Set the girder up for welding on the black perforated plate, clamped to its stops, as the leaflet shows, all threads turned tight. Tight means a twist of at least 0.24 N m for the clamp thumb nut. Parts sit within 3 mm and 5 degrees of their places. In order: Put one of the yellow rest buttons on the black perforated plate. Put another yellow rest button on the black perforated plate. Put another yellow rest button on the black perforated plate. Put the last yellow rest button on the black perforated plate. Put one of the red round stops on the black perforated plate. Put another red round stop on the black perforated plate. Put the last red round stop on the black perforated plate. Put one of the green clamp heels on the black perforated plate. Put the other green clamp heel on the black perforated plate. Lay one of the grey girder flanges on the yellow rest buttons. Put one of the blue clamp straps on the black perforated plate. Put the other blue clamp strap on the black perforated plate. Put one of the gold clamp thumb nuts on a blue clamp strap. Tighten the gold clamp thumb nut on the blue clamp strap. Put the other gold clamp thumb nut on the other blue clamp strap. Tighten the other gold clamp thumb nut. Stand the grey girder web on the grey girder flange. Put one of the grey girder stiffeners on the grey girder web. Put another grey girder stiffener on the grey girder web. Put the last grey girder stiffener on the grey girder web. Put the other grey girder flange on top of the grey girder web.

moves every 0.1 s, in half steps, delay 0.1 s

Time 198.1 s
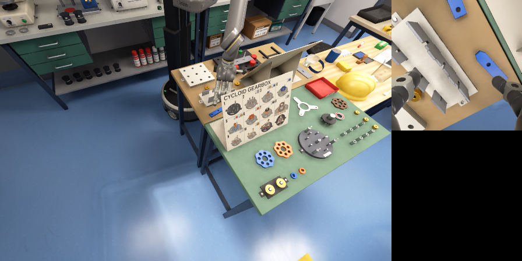C557 R544665422504600499464500407109t500433676i530625657m500565678r470623659e550550510

R473534414495592493500
R479548433495572495500
R488554460495542497500
R497540482496518499500
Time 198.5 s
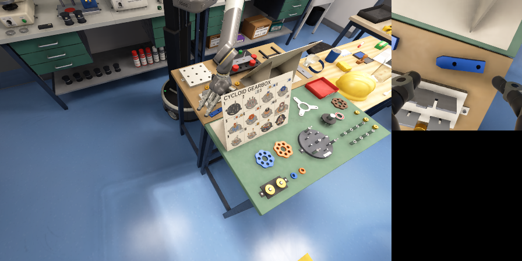C557 R540674408505600495421501438109t500433676i530625657m500565678r470623659e543567503

R499518496
R500502498
hold
hold
